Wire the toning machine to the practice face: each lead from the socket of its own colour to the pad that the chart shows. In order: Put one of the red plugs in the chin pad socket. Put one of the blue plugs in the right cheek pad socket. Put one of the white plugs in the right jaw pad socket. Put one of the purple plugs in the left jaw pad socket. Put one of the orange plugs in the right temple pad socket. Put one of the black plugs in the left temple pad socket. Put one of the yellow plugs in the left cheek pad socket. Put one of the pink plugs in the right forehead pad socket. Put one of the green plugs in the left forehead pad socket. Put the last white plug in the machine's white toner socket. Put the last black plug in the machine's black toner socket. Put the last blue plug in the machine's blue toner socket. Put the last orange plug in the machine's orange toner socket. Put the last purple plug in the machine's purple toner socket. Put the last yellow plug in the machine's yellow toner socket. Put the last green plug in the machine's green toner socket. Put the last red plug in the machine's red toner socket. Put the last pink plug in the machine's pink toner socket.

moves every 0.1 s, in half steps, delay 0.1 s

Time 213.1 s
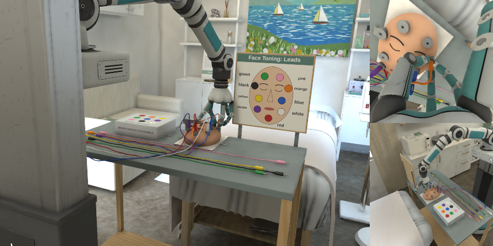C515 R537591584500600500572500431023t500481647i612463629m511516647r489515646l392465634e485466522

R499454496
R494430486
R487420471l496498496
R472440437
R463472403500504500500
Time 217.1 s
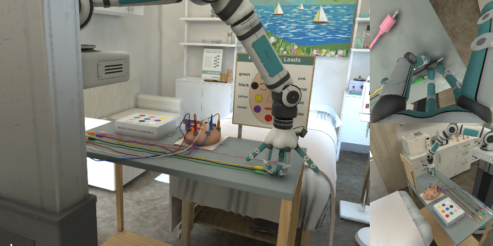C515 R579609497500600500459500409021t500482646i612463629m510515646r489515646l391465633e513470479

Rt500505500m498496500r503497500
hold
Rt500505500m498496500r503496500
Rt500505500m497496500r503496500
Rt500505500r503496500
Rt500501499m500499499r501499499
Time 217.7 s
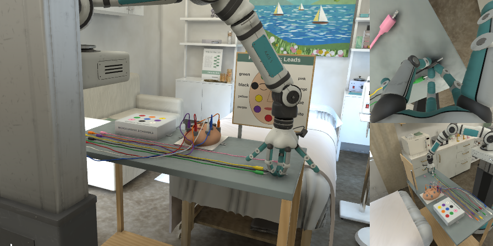C515 R579609497500600500459500409011t500487647i612463629m508511647r492511647l391465633e513470479

Rt500504497i498501502m498497497r502497497l498499498
Rt500506495i494502505m497495496r503495496l502500501
Rt500506496l505501504
Rt500506497i494502505m497496498l505502504
Ri494502505l503502503
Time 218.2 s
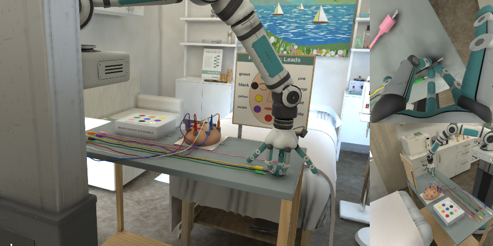C515 R579609497500600500459500409010t500488646i607465634m508511646r492511646l398466638e513471479

Ri494502505l502501501
R496498499t500507496i494502504m497495497r503495497
R496480499t500509495i494502504m496494496r504494496l501500501
R493456502i494502504l505501503
R479428513501502501500i493502504
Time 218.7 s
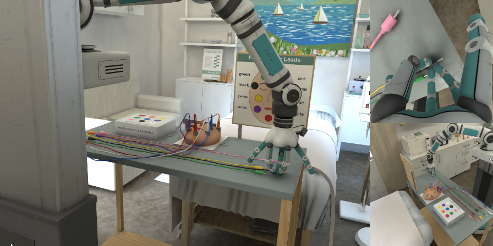C515 R578605497500600500459500409009t500488646i598468641m507511646r493511646l401468640e512467479

R458412529504502504500l503501501
R436412547506504506500l502501501
R419422558507506507500i497501501l503501501
R411428564509506508500m496493496l504502502
R407434568510506507500i497501501l504501502
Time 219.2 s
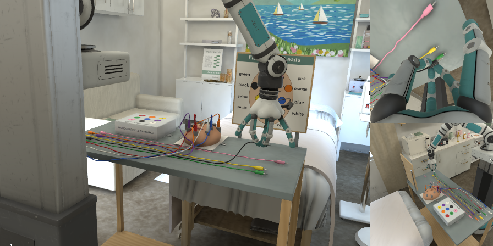C515 R561583510495600506455503411009t500488646i591470644m507511646r493511646l407470643e501444483

R404444571510508507500l504501502
R400452573509508508500
R398464574507510507500
R395474577507510507500
R395484577507512507500
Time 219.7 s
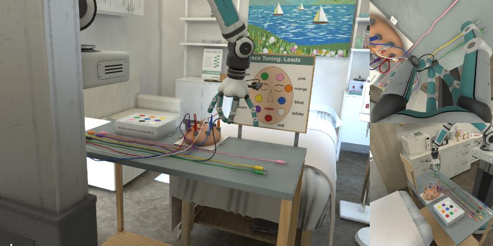C515 R531572533491599515446507416009t500488646i589471645m507510646r493511646l411471645e486430490

R395492577507512504500
R395496577507512504500
R393498577507512504500
R394498576507512504500
R395498577507512504500
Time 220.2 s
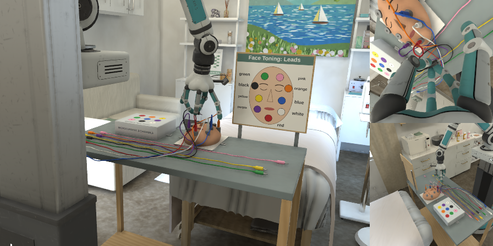C515 R506571552490597520437510423009t500488646i589471645m507510646r493511646l411471645e472425500

R395498577507512504500
R397502576506512503500
R407516568506512503500
R419536558506508503500
R444560541504504501500
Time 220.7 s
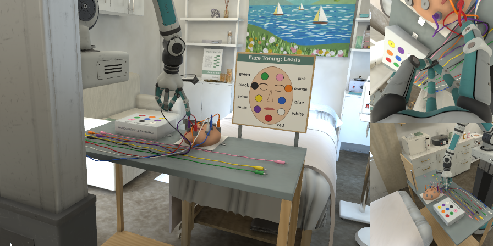C515 R478577573491596526429512430009t500488646i589471645m507510646r493511645l411471645e460427512

R469576523
R486568512501500501500
R492550506
R496524501
hold
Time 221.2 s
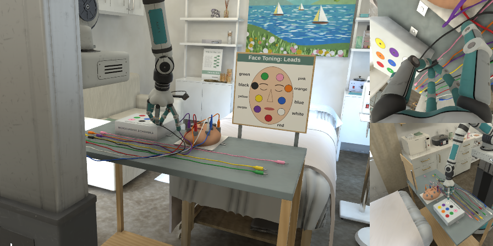C515 R474591576490596527429512431009t500488646i589471645m507510646r493511645l411471645e461438522

hold
R501498496
hold
hold
hold
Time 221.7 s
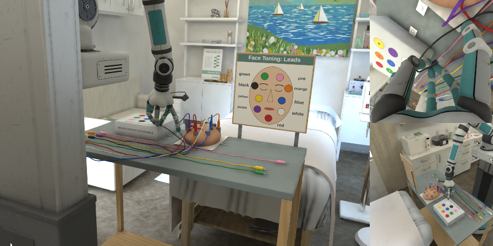C515 R474591576490596527429512431009t500488646i589471645m507510646r493511645l411471645e462438522

hold
hold
R503500497
hold
hold
hold
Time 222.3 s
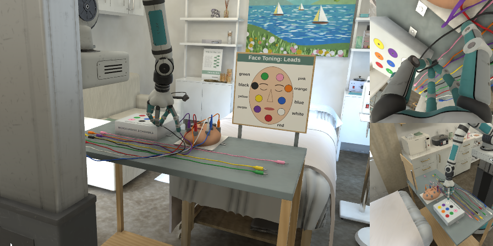C515 R474591576490596527429512431009t500488646i589471645m507510646r493511645l411471645e462438522

R500510500t500507496m496495497r503495497
R499520501t500506497m497496497r503495498
R499522504t500505497r502496498
R497518503t500505498i501500500m498496498l499500499
R499516501t500504498i502499499l498500499
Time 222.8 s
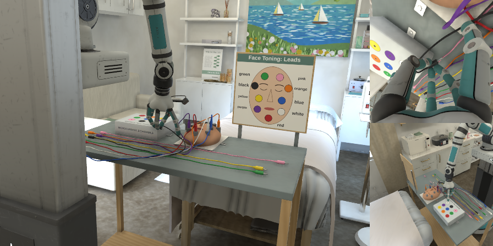C515 R474595577490596527429512431009t500487646i590471645m507511646r493510645l411471645e462441524

R497518503i503499499m498497499r501497499l497499498
R496518504i503499498m499497499l496499498
R497514503i503499498r501498499l496499498
Ri503499498
R499500499i503499499l497499499
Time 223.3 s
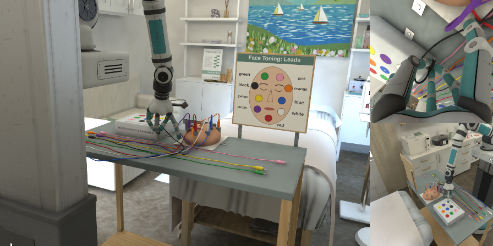C515 R474599578490596527429512431009t500488646i594470643m508510646r493510646l406470643e463445526

Ri503499499m498498498r500498499
Rl498499499
R500496497t500505497i501500499m497497498r501498499
R504482490t500509495i498501501m495494496r503495497l501500500
R510462484i496501502l503501501
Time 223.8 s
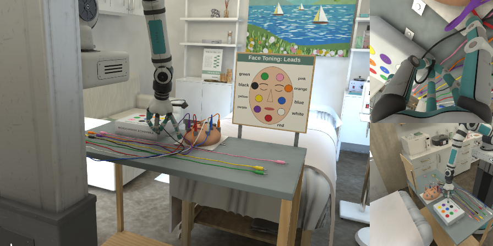C515 R474598578490596527429512431009t500488646i596469642m508510646r493510646l404469642e463444525

R510428481i495501503l504501502
R508400483i495501502m495493496r504494497l505502502
R505394489500494500500l504501502
R510408498497484500500i498501501
R527442512494460497500
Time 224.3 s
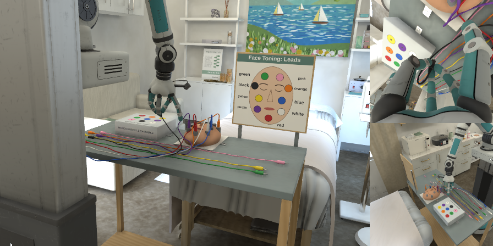C515 R477573576488596525436512424008t500489645i590470645m507510646r493510646l410471644e459427513

R546474525491436495500
R556494529489418492500
R559496531488408489500
R560498533493406487500
R560498533497406486500
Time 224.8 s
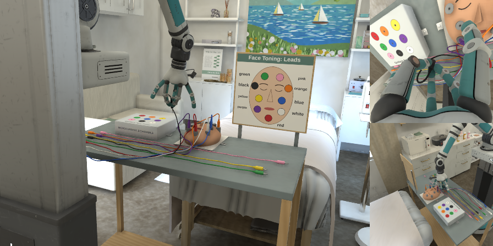C515 R492571584485599505511507401008t500489645i590471645m507510646r493510646l410471645e465435518

R559498531498406484500
R559498531500408483500
R557500530503410486500
R551504527504416487500
R537526519504438490500
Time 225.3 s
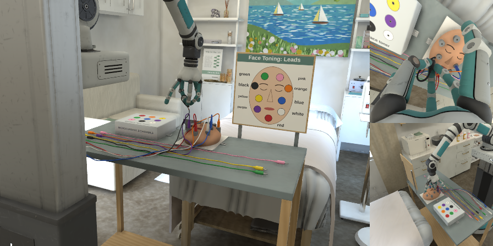C515 R506572591497600498577501437008t500489645i590471645m507510646r493510646l410471645e468445524

R523550511504462493500
R511556503503482497500
R503544500
R499524499
hold
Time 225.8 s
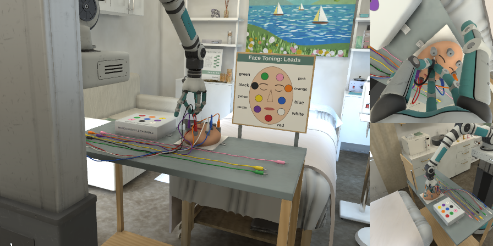C515 R510584593500600500587500451008t500489645i590471645m507510646r493510646l410471645e470454527

R500498497
hold
hold
hold
hold
